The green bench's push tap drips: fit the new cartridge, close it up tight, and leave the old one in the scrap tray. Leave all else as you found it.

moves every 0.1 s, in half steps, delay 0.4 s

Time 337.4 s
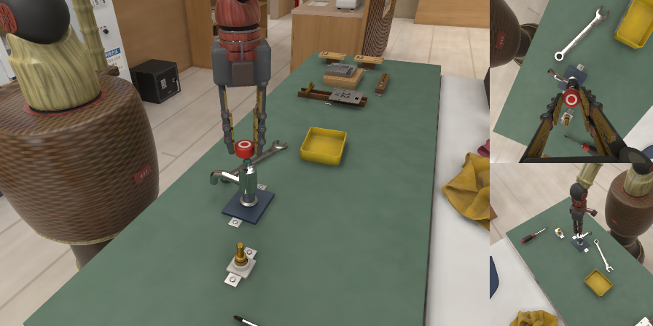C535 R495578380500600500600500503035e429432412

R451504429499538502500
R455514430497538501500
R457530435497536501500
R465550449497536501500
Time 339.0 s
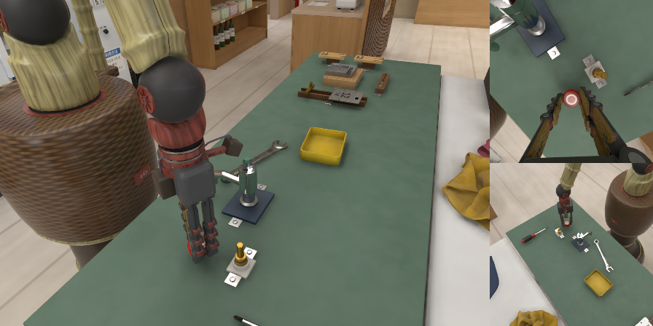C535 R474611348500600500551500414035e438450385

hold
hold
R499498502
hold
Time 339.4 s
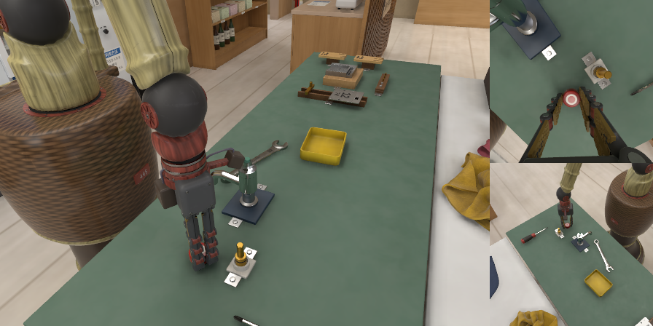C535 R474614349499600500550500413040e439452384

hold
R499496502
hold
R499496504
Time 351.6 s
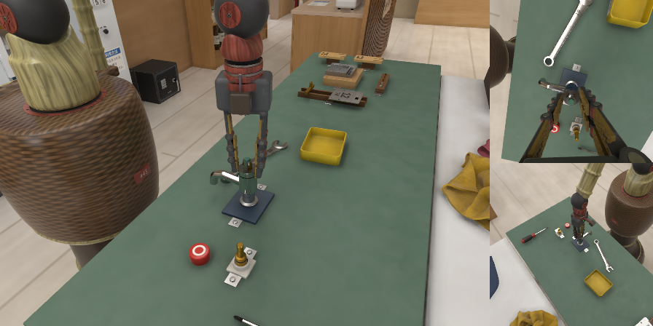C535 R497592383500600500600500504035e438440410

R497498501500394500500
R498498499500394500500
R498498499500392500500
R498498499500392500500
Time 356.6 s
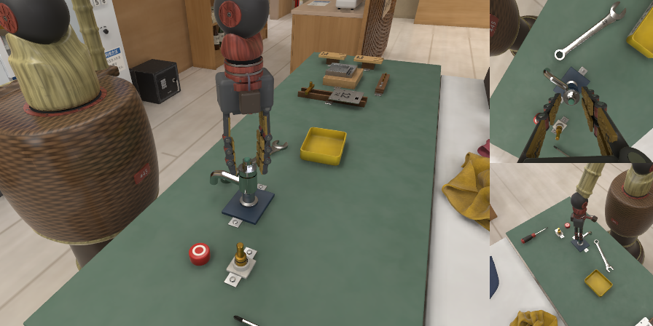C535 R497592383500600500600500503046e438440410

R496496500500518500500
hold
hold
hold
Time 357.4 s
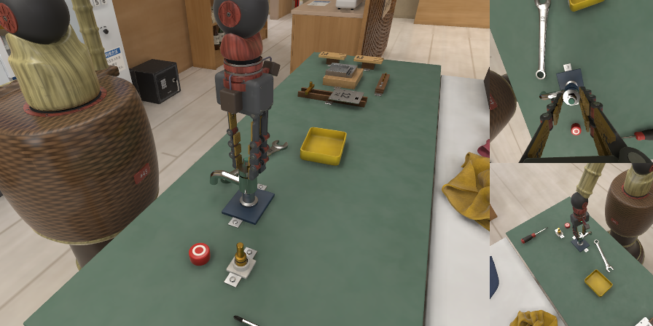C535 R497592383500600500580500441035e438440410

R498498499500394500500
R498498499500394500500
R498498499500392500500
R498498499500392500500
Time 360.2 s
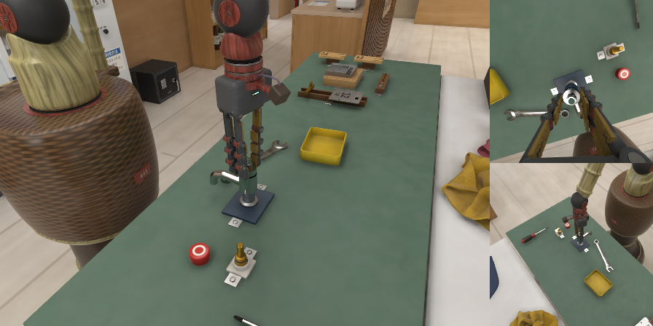C535 R497592383500600500435500424035e438440410

hold
hold
R498496499500544500500
R498496499500586500500
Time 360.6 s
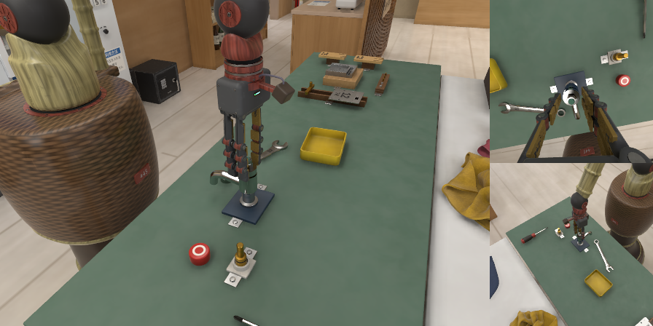C535 R497592383500600500439500421046e438440410

R498498499498606499500
R498498499498606499500
R498498499500608500500
R498496499500608500500
R498496499500608500500
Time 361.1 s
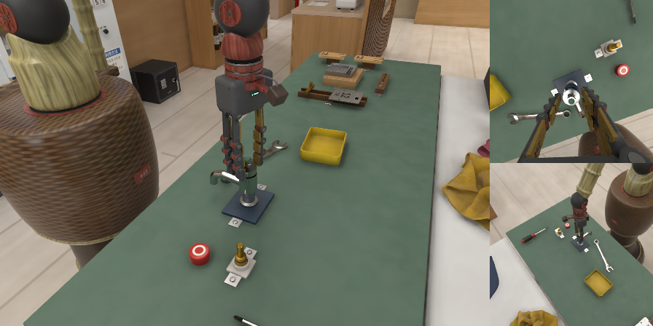C535 R497592383500600500414500449046e438440410

R498496499500606500500
R496498499500606500500
R496498499500608500500
R497498501500608500500
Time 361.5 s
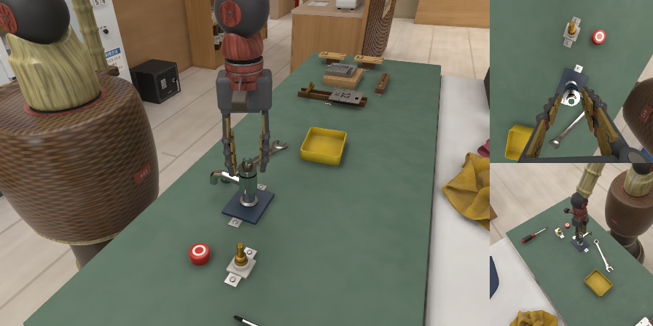C535 R497592383500600500403500523046e438440410

R497496501501608498500
R498496499500606500500
R498496499500606500500
R498498499500608500500
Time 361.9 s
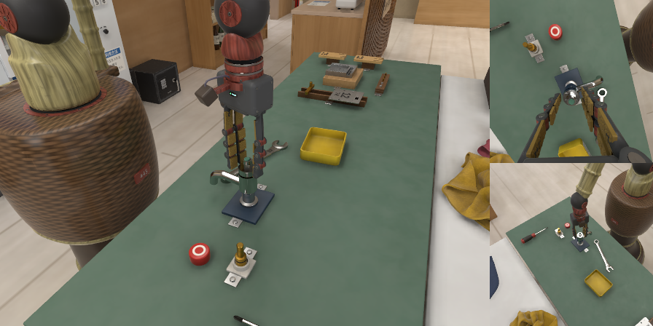C535 R497592383500600500446500584046e438440410

R498498499500608500500
R496498499500608500500
R498496499500606500500
R497496501500606500500
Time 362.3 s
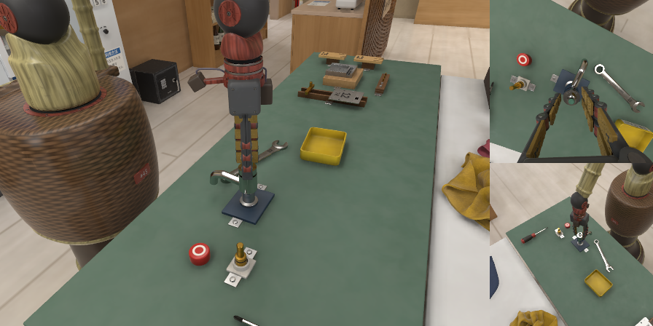C535 R497592383500600500519500598046e438440410

R497496501500608500500
R497498501500608500500
R498498499498608499500
R498496499498608499500
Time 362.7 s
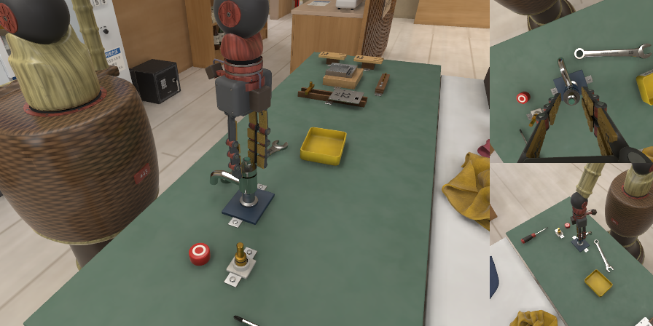C535 R497592383500600500582500557046e438440410

R498496499501602498476
R498496499501574498500
R496498499500542500500
R498498499500518500500
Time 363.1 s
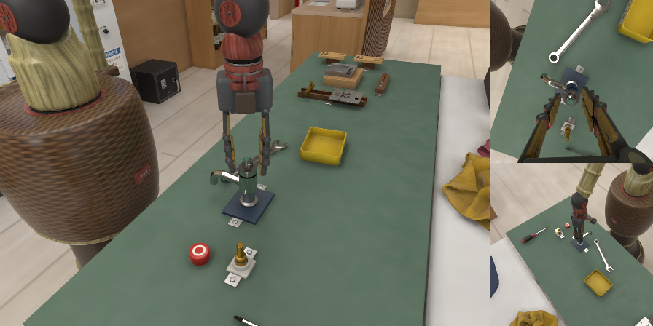C535 R497592383500600500599500484046e438440411

hold
hold
R498496499
hold
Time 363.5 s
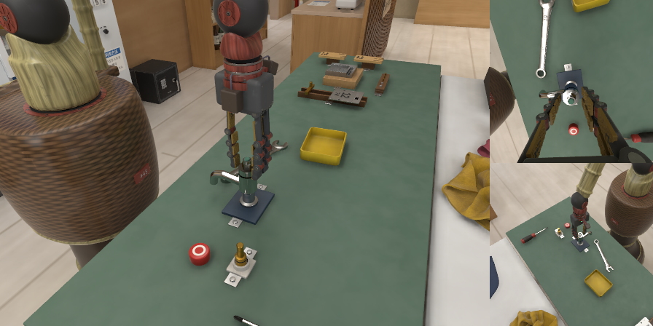C535 R497592383500600500581500441042e438440410

hold
R498496499500456500500
R498496499500414500500
R498496499500394500500
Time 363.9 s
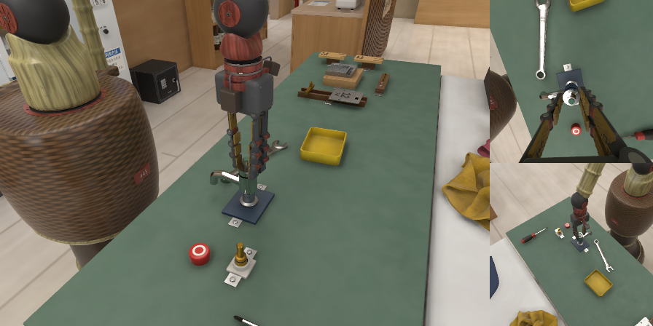C535 R497592383500600500580500441035e438440410

R498496499500394500500
R498496499500392500500
R498496499500392500500
R498496499500392500500
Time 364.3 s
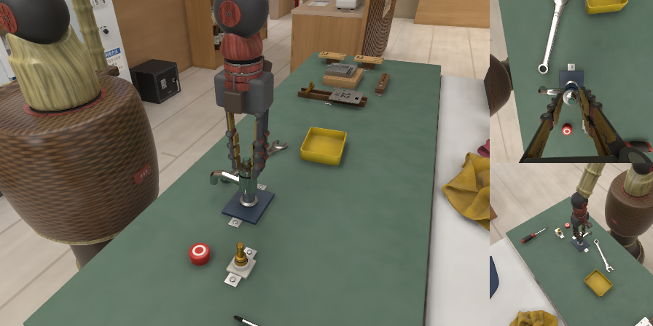C535 R497592383500600500597500475035e438440410

R498496499500392500500
R498496499500392500500
R497496501500394500500
R497496501500394500500
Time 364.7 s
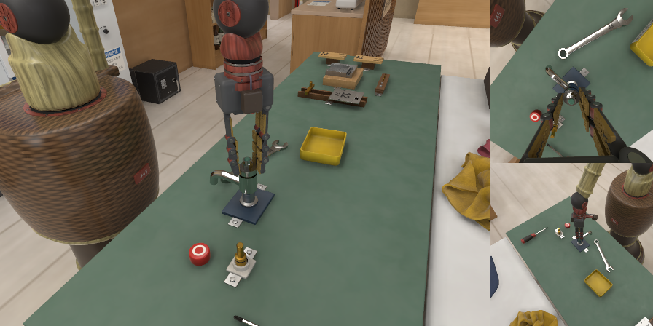C535 R497592383500600500591500541035e438440410

R497496501500392500500
R497496501500392500500
R498494499500392500500
R498494499500392500500
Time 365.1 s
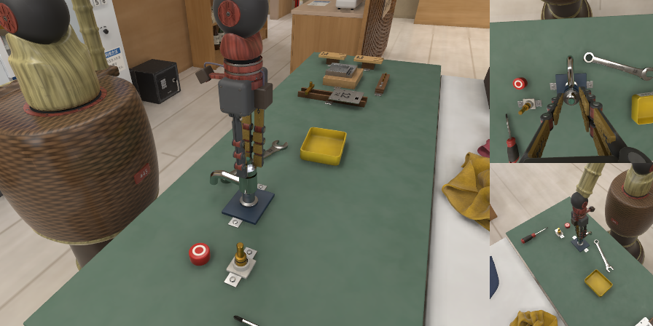C535 R497592383500600500529500596035e437440410

R496494499500392500500
R496492499500394500500
R496492499500394500500
R496492499500392500500
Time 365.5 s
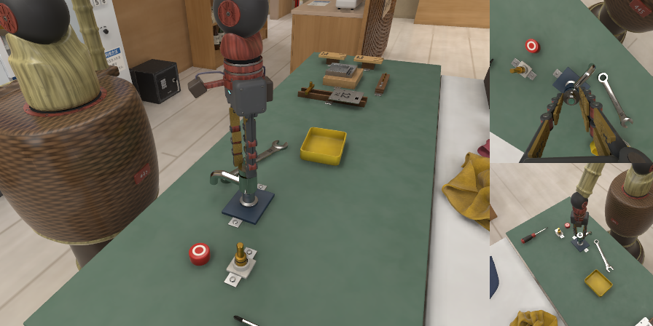C535 R497592383500600500454500589035e437440410

R496492499500392500500
R496490499500392500500
R496490499500392500500
R498492499500392500500
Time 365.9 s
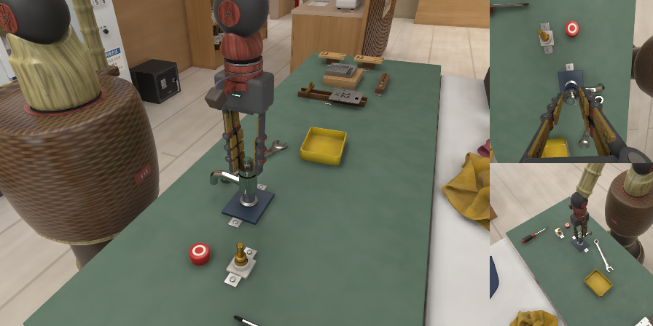C535 R497592383500600500405500532035e437440410

R498496499500398500500
R498498499500426500500
R498496499500458500500
R498496499500482500500
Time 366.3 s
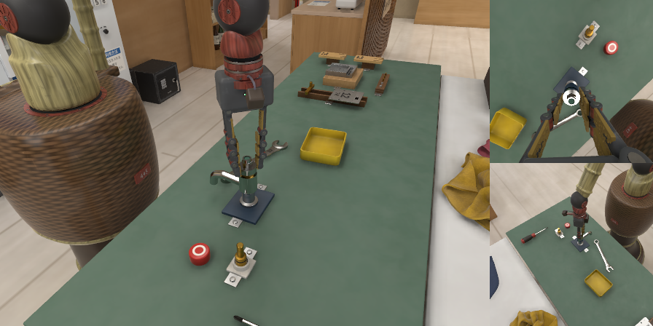C535 R497591383500600500410500457035e437439411

R498496499
hold
hold
R498484499
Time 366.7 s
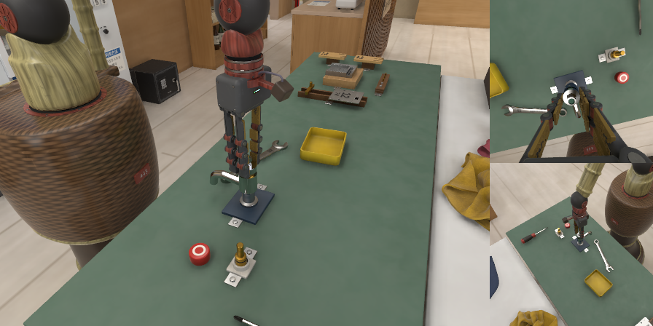C535 R497591383499600500438500421035e437439411

R498470499498502499500
R497454501498510499500
R500446504500518500500
R521450522500520500500
R545462544502522501500
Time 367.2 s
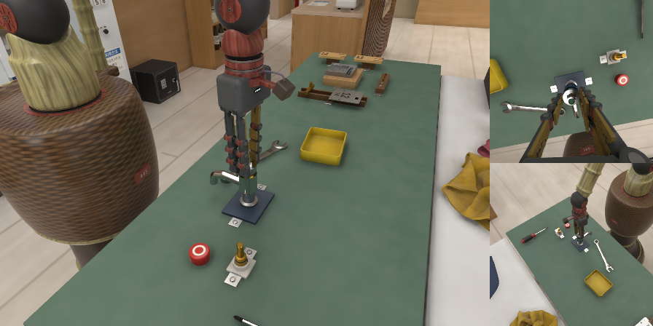C535 R497589383499600500439500421035e435438412

R565482563500522500500
R573498570500522500500
R571520570501522498500
R563540562503522499500
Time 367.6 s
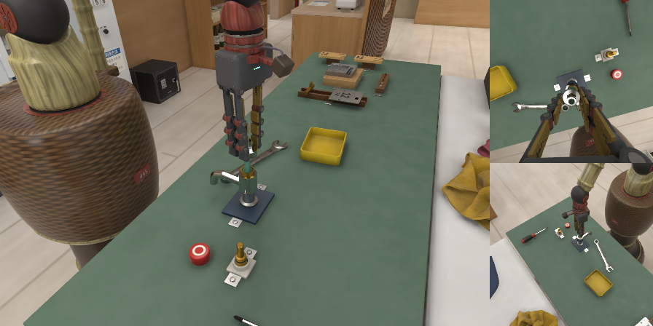C535 R500580386500600499430499429035e433435415

R542568545503522499500
R524588525501522496500
R507600509501522496500
R499596502501522498500
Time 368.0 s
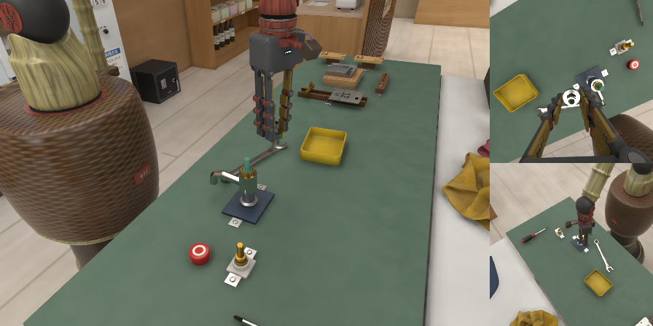C535 R515581400499600499419499441035e444440420

R494584498501524498500
R496564499499522497500
R496542499499514497500
R496526499500504500515
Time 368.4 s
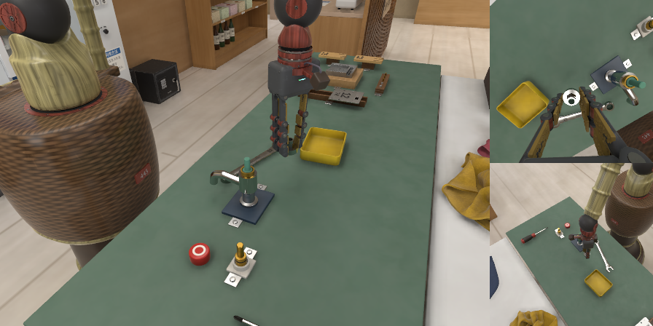C535 R520600405499600500411499454035e456451419

R496516499
R496508499
R498502499
hold
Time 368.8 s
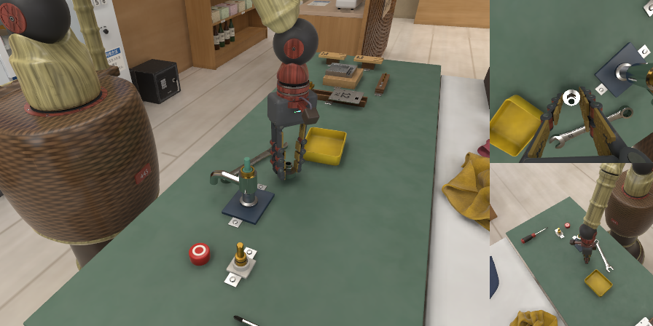C535 R520612405500600500406500466035e462457418

hold
Re517494494
hold
hold
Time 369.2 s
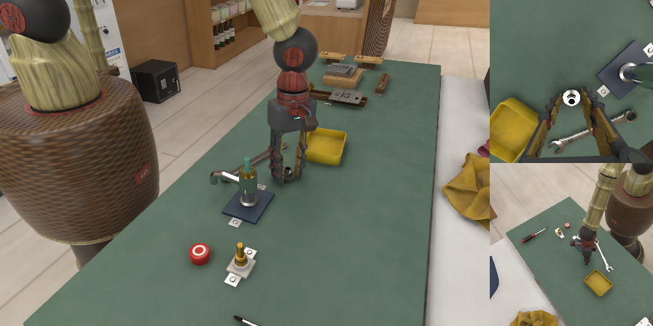C535 R520615405499600500406499465049e462458418

hold
R496482499
R496468499501502498500
R498450499501510498500
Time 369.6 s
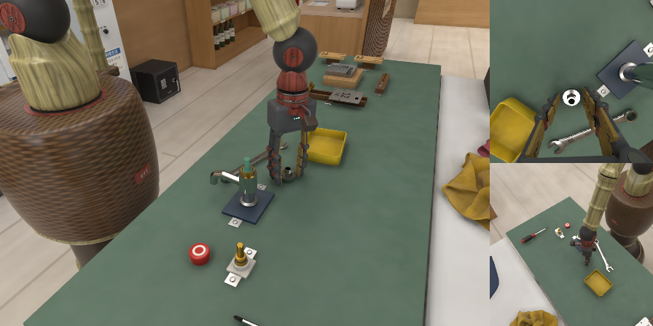C535 R520615405499600500406499465050e463457417

R496438499500516500500
R498420499500520500500
R496408499500522500482
R489398491500522500500
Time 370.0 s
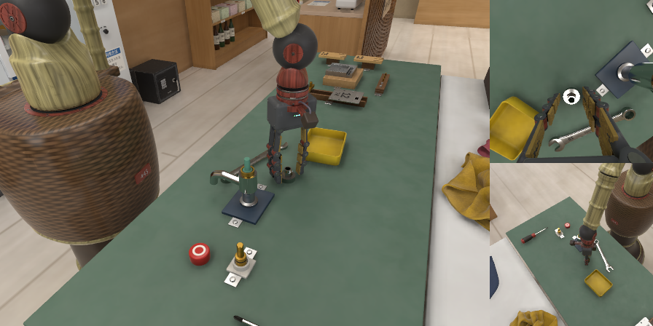C535 R520611405500600500406500467050e460454418

R477400478499520502500
R457420457499520502500
R436446440502522501500
R423472428502522501500
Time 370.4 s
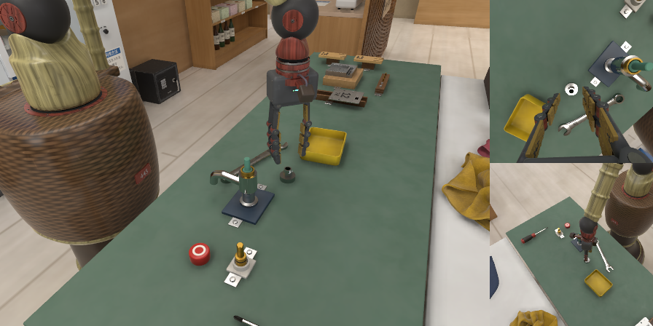C535 R520594405500600500402500481050e450444420

R422490425499522502500
R432510434499520502500e483494472
R446522448499520502500e499500471
R467530469499520502500
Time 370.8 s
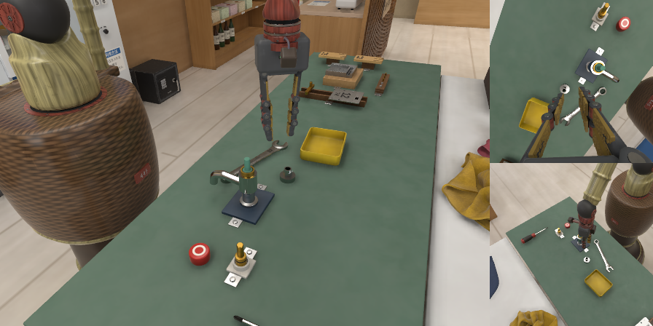C535 R510580396501600501400501496032e437435417

R486536488497522501500
R496534499497522501500
R499528502500520500468
R499518502500512500500
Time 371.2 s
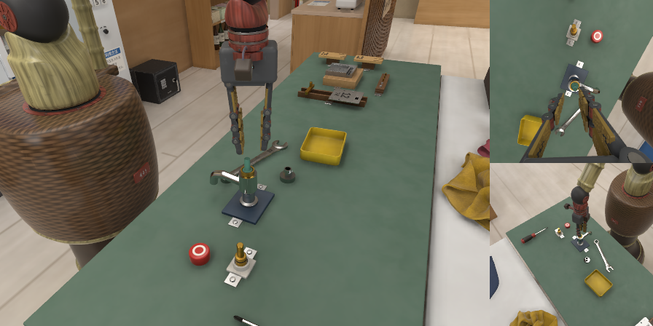C535 R497582383500600501401500511032e434435412

R496510499
R496502499
hold
hold
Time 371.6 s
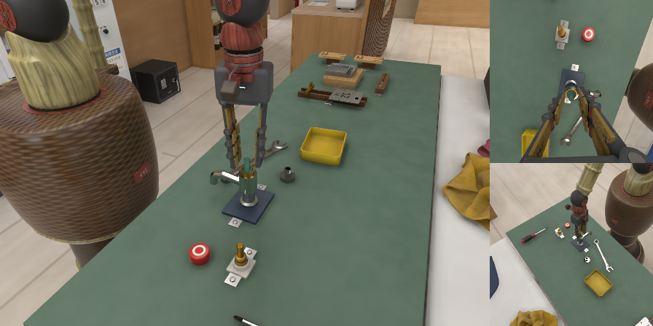C535 R497589383500600501403500525032e438438410

hold
hold
hold
hold
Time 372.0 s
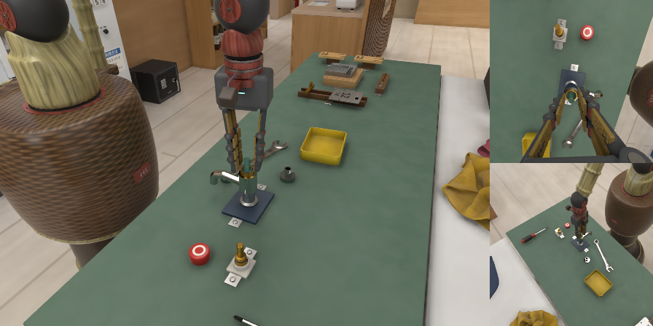C535 R497590383500600500403499525022e438438410

hold
R497490501
R497482501
R497472501
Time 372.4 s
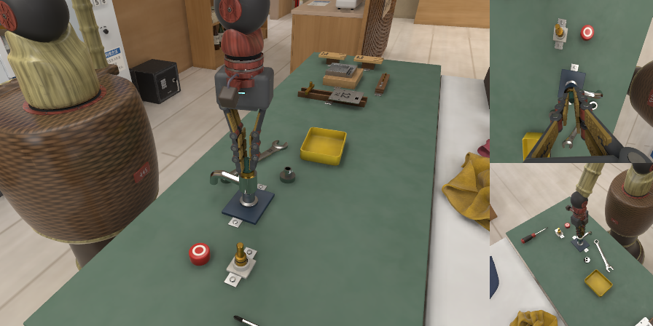C535 R497590383500600500403500525009e438438410

R496462499
R496454499
R501444503
R518448520
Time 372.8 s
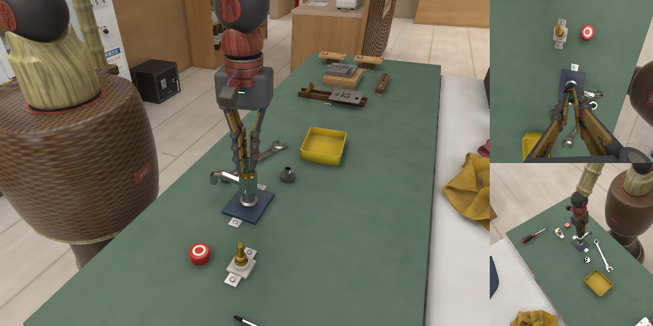C535 R497590383499600500403499525009e437437411

R538462544
R563488564
R578500579
R580504584
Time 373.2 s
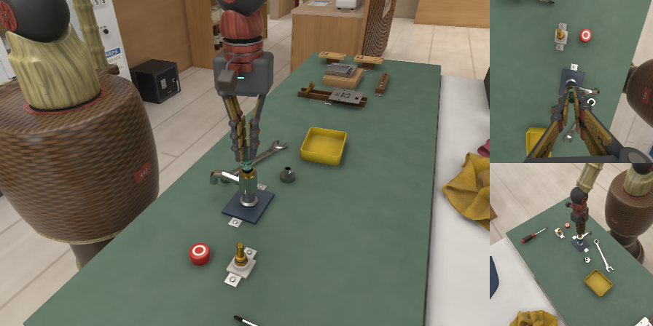C535 R497581383500600500403500525009e432433414

R580496584
R578494583
R578496585
R578498583
